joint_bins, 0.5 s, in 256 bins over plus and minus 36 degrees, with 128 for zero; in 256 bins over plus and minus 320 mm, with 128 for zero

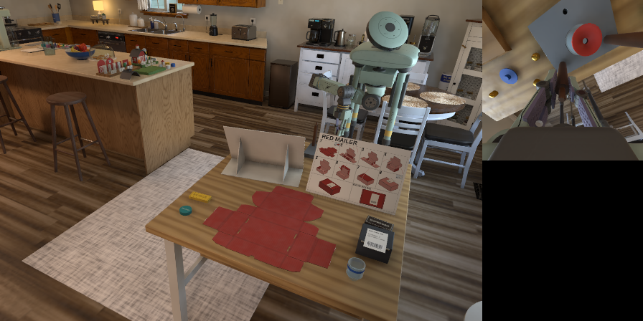R joints 85 102 -74 130 -71 95 -104, 558 -109 148, 0 0 -100, -48 -88 0, 20. Torso joints 614. Base. Camera 2434 225 927, -78 -41 -48, -47 88 2

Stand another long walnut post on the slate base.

128 128 128 128 128 128 128 72 128 128 128 128
